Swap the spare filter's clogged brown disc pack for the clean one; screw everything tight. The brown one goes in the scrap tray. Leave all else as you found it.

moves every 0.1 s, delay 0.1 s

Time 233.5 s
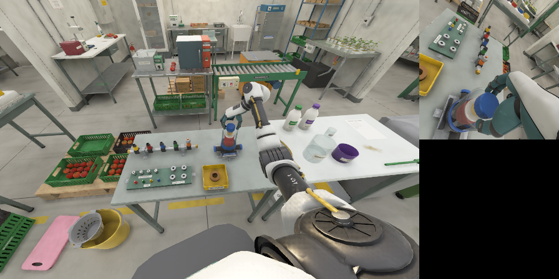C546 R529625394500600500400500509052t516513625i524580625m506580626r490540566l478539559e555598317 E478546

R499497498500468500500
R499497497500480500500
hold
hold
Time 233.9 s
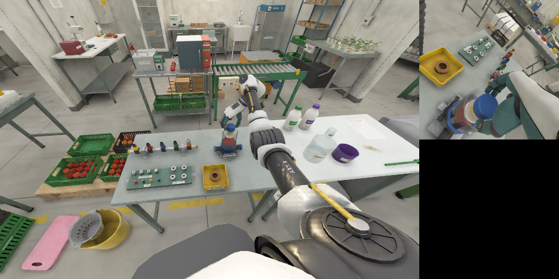C546 R529625394499600499404499473052t516513625i524580625m506580626r490540566l478539559e546585326 E478546

R500498498
Rt499501500i500499500m500498500
Rt499505500i500495500m500495500
Rm500495500
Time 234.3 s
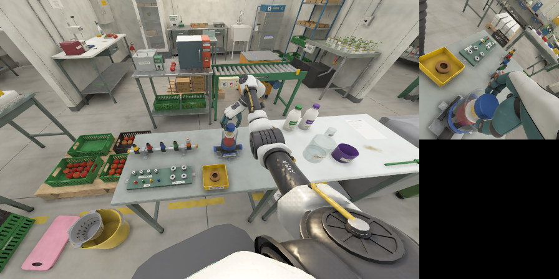C546 R529625394500600499404499473051t515513625i524580625m506579626r490540566l478539559e545585326 E478546

R499498498501502500500t500505500i500495500m500495500
Rt500505500i500495500m500498500
R500498498500502500500t500500499i500498500m500500499
R500498498500502500500t501511498i499495499m500494498r500500499l500500499
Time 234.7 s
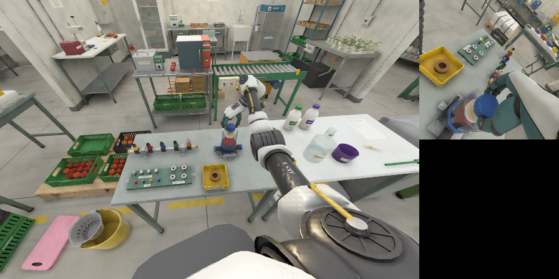C546 R529625394500600500403500474043t515517625i524575626m506576626r490540566l478539559e546586326 E478546

R500498498500508500500t502521496i499490498m500488497r500500497l500500497
R500498498500517500500t503529493i498486497m500485496l501500497
R500498498500528499500r500500497
R500498498500538500500t503529492i498484496m499484495r500500497l501501498
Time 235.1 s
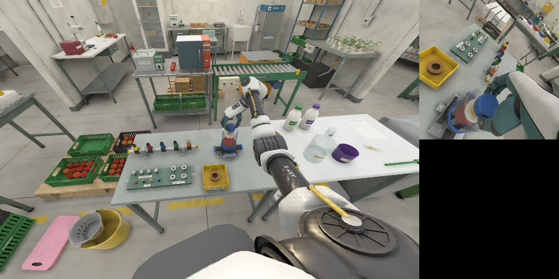C546 R529625394500600499400500491040t514519624i524574625m506575625r490540563l479539556e549590323 E478546

R500498498500545500500l501501498
R500499498500551500500r500500497l500500498
R500499498500555500500t504528492m500484495r500500497l500500498
R500499499501557500500
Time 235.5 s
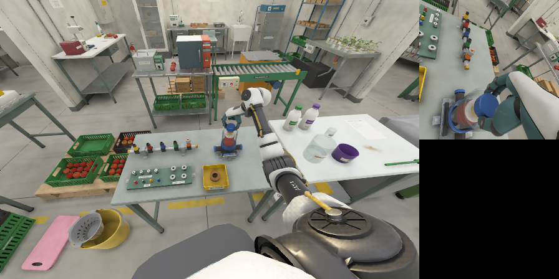C546 R529625394500600499415500553040t514519624i524574625m505575625r490540560l479540554e558604312 E478546

R500499499500557499500r500501498l500501498
R500498498500557499500
R500498498500557499500
R500499498500557499500r500501498l500501499
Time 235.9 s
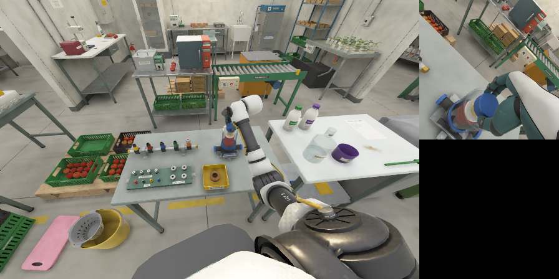C546 R529625394499600500479500598040t515520624i524574625m506575625r490541558l479541552e551615303 E478546

R500498498500558499500
R500499498500559499500
R500499498499559499500t501528492r499502499
R500498498499558499500
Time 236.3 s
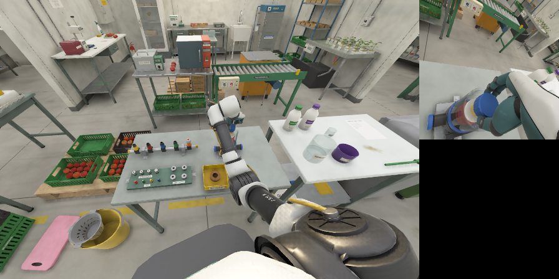C546 R529625394499600501557500582040t516519624i524574625m506574625r490542556l478542551e530616303 E478546

R500498498500558499500
R500498498500556499500
R500498497500554500500
R501498497500539500500
